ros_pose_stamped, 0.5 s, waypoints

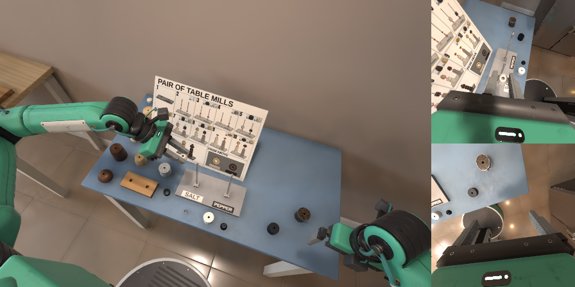R 448 -366 215, 0 0 -100, 0 -100 0, 110. L 498 105 229, 19 -68 -70, -96 -27 0, 24. Base. Camera 242 -109 806, 50 21 -84, 45 -89 4
right_pose: {position: {x: 0.4476, y: -0.3656, z: 0.2145}, orientation: {x: -1.000, y: 0.000, z: 0.001, w: 0.001}}
right_gripper: {position: 0.1100}
left_pose: {position: {x: 0.4980, y: 0.1048, z: 0.2289}, orientation: {x: 0.734, y: -0.560, z: 0.306, w: 0.232}}
left_gripper: {position: 0.0236}
base: {forward: 0.0000, left: 0.0000, turn_left: 0.000}

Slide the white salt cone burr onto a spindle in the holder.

right_pose: {position: {x: 0.4474, y: -0.3653, z: 0.2147}, orientation: {x: -1.000, y: 0.000, z: 0.001, w: 0.000}}
left_pose: {position: {x: 0.5082, y: 0.0694, z: 0.2245}, orientation: {x: 0.734, y: -0.559, z: 0.307, w: 0.232}}
left_gripper: {position: 0.0092}
base: {forward: 0.0000, left: -0.0001, turn_left: 0.000}
